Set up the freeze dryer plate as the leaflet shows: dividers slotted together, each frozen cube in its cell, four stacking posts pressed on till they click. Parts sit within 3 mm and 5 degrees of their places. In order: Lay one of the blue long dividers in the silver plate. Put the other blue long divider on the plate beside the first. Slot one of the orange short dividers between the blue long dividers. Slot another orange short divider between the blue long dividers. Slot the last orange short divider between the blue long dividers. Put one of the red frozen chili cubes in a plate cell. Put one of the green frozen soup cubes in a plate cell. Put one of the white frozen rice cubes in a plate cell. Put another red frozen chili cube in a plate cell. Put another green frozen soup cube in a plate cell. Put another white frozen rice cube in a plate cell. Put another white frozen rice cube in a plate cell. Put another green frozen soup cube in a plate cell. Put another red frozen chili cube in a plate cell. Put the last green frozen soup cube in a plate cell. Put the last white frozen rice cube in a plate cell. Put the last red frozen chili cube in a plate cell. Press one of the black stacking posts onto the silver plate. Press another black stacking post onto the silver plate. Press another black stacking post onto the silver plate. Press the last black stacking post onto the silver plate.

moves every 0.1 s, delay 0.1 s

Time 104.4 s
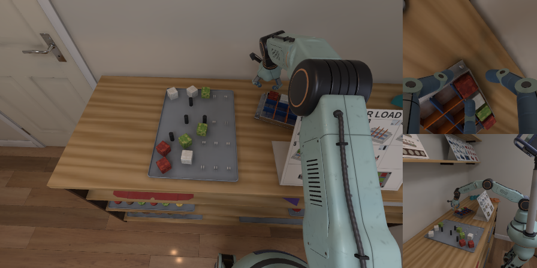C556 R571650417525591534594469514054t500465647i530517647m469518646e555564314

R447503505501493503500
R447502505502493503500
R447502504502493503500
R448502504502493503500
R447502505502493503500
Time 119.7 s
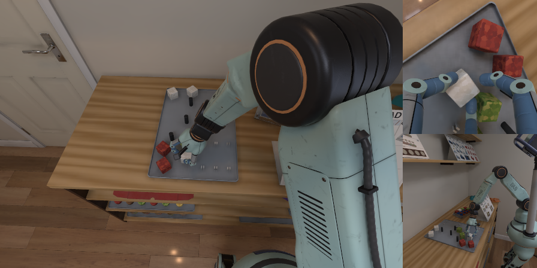C556 R483664335462593504464482591035t500472646i517509642m477518646e528534289

R500476500t500517494i495497499m515480492
R502464501t500512496i499500501m509482495
R506458504500502499500t500509497i503502502m506483496
R518470511499509498500t500507498i506505503m503485497
R529486517497514497500t500506498i508505503m502488498
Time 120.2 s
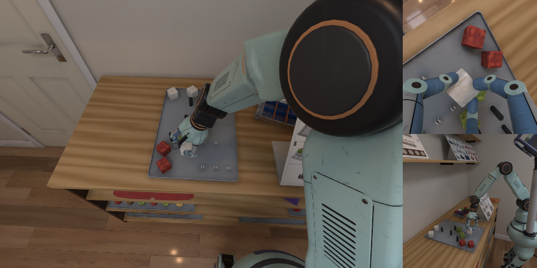C556 R485648336463593505467482592032t500472646i513507642m477518646e532526281

R533496520496516496500t500505499i507504503m501491499
R534499521497517496500t500505499i506503502m502494499
R534500520498517497500t500504499i505502502m503495499
R535500520498517497500i504502501m503496499
R535500520499517496500t500504499m503497499
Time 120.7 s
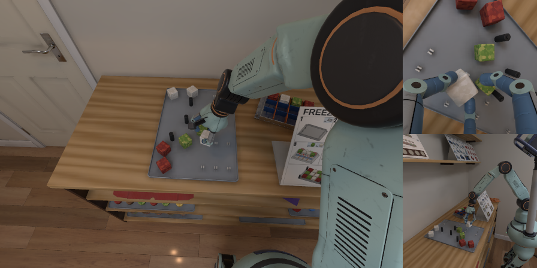C556 R504646347471595510496489599042t500471647i522513645m473516647e539524282

R535500520499517496500t500503499
R534499520499517497500t500504499m504496498
R534499520500517497500t500505499i498499500m506494498
R535500520500517497500t500506498i497498499m507493497
R534500520500517498500i496498499m507493497
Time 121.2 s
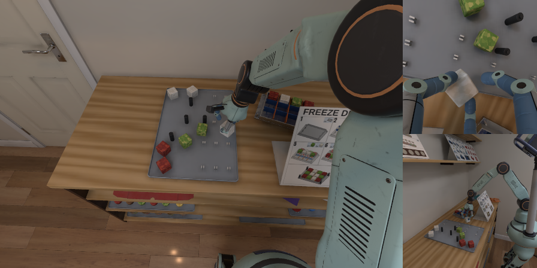C556 R523646358481597516528490596042t500471647i523513646m473516647e545526285

R534500520500518498500i499499499m506494498
R535500521501518498500t500504498i501501500m504495498
R534500520501517498500t500504499i502501501m503495499
R534500519501517498500
R535499520502517498500t500507498i498499499m507492497
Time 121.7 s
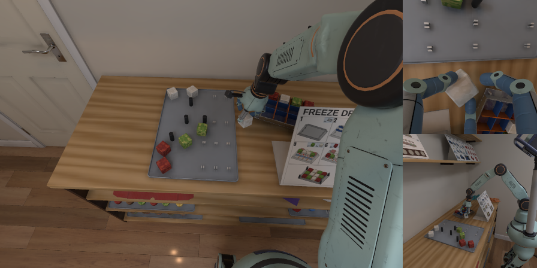C556 R542646370490597521557489581042t500471647i522513645m473517647e551529289

R534500520502517499500t500508497i496497498m509491496
R534500520503517499500t500507498i497498499m507492497
R535500520503517499500t500506498i499500500
R535499520503517499500i501501501m506493498
R534499520503517499500t500505499i502501501m505493498
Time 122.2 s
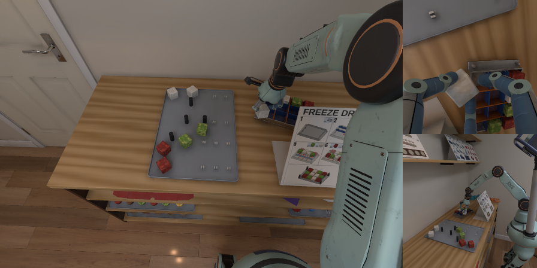C556 R562646381499596526580485558039t500471647i520511644m474517647e557534294

R534500520504517500500i502501501m504494498
R535500520504517500500t500504499i502501500
R535500520504517500500t500504499i503502501m503495499
R534500520505517500500t500503499
R532501519505516500500m502496499
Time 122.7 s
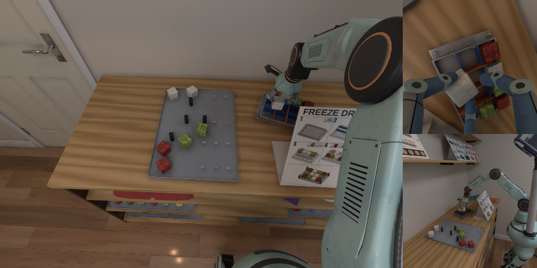C556 R582646392508595531594483528042t500471647i523513646m473517647e563540299

R528503516505514500500m503496499
R519509511503509500500
R510513506502505500500t500504499m504495499
R504510502i499500499m505495498
hold
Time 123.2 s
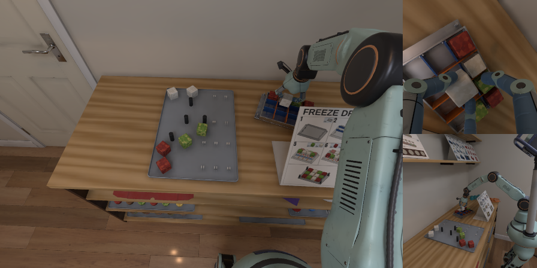C556 R593651399514593534598482509043t500471647i524514646m473517647e568547303

hold
R498510499500499499500t500505498i500499500m505494498
R497519499500499498500t500506498i499499500m506493498
R498521500500499498500i498498499
R499517500t500507498i496498499m508492497
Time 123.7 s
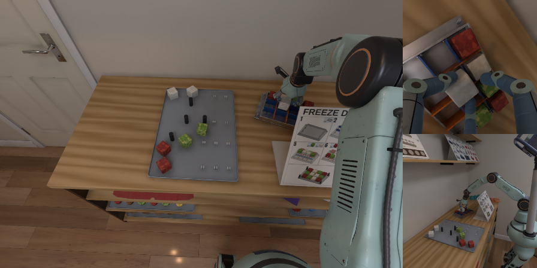C556 R592656398515592535598480510041t500471647i522513645m473516647e568550305

R500517499
R500515500i499499500m507493497
R500509500t500506499i501501501m505493498
Rt500504499i503502501m504494498
Ri503502501m503494498
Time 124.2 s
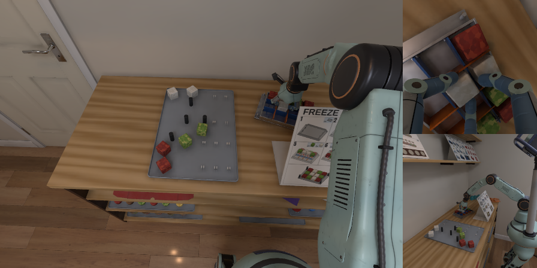C556 R592663398516592535597480510039t500472647i520512645m474517647e568554308

Rt500502499i503502501m503495499
Ri503501501
hold
Ri500500499m504495499
R500500500t500501500i499500500m502498500
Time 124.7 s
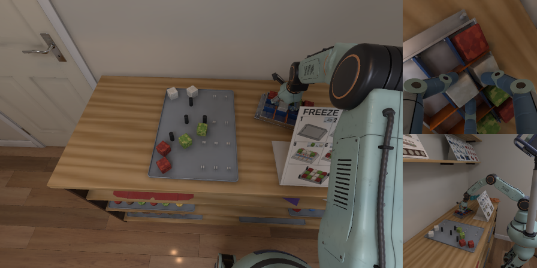C556 R592663398515592535597480510043t500472646i524513646m472517647e568554307

R500499500t500499500i500501500m499501500
R500496500t500497500i502502500m497502499
R500493500t500495500i505503500m495503499
R500486500t500494500i506503500m496501499
R499479500i505502501m499499500
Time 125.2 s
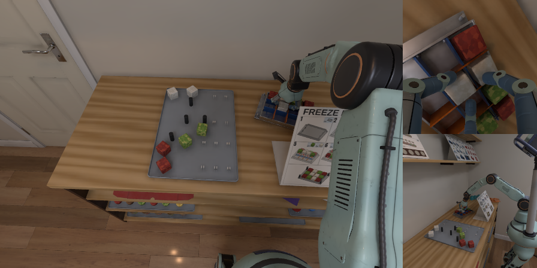C556 R592661398516592535597480510050t500468647i526515646m469520647e568553307

R492474502500498500500t500498500m501498500
R483475504500495500500
R468485508500490501500i501501500
R456496511499487502500
R450501513500485502500
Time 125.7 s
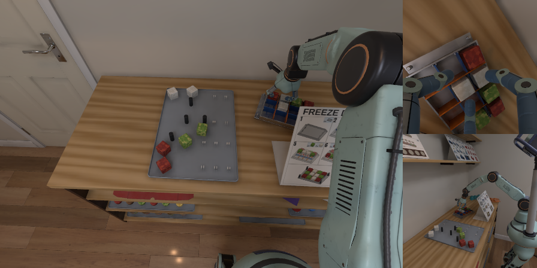C556 R581650401511592536596481521054t500465647i530517647m469518647e564547304

R449501514501484502500
R450502513501485502500
R450502513502485503500
R450502513502484503500
R450501513502484502500
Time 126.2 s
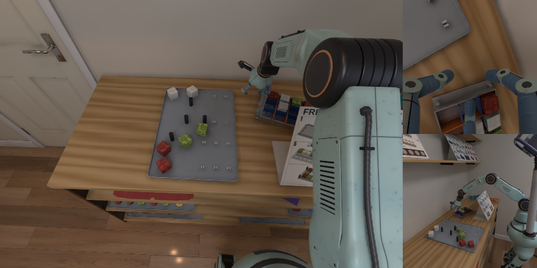C556 R553651408496592539587483547055t500465647i530518646m469518647e555550307

R450501512503485502500
R449502512504485502500
R450502513504485502500
R450502513505485502500
R450501513505485502500
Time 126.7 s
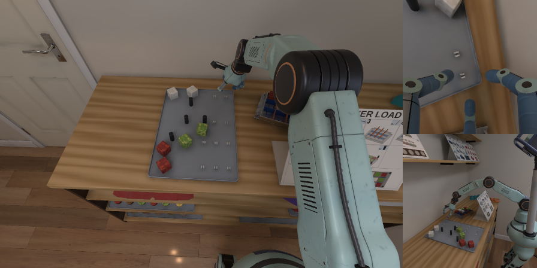C556 R525652416482589541570482569055t500465647i530518646m469518647e545557311

R451501513505485501500
R449502513506486501500
R450502513507486502500
R453503512506487502500
R460505510506489501500
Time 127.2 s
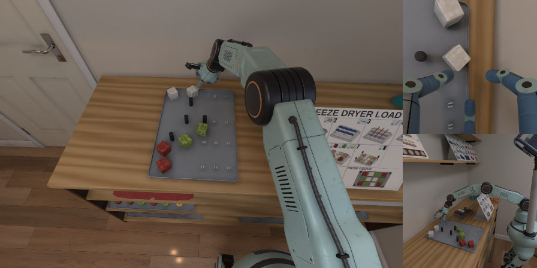C556 R497652423469584544549475583055t500465647i530518646m469518647e535569315

R473511507505492501500
R487514504502496501500
R495510502
hold
hold
